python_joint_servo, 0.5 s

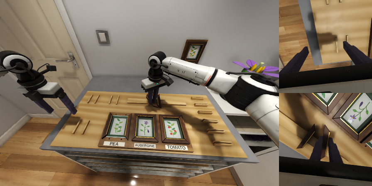R joints 85 13 -84 70 -97 93 26, 538 -57 75, 0 -1 -100, -50 87 -1, 19. L joints 121 73 -123 104 -82 85 28, 419 409 113, 0 0 -100, -1 -100 0, 116. Torso joints 387. Base. Head 3 43. Camera 153 4 501, 73 3 -68, 4 -100 0
right.servo_j([1.476, 0.233, -1.472, 1.222, -1.688, 1.616, 0.462])
right.gripper.move(0.019)
left.servo_j([2.113, 1.281, -2.149, 1.823, -1.438, 1.477, 0.482])
left.gripper.move(0.116)
torso.move(0.387)
base.move(0.000, 0.000, 0.000)
head.move(0.044, 0.751)

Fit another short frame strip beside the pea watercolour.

right.servo_j([1.489, -0.017, -1.497, 1.163, -1.673, 1.605, -0.007])
right.gripper.move(0.008)
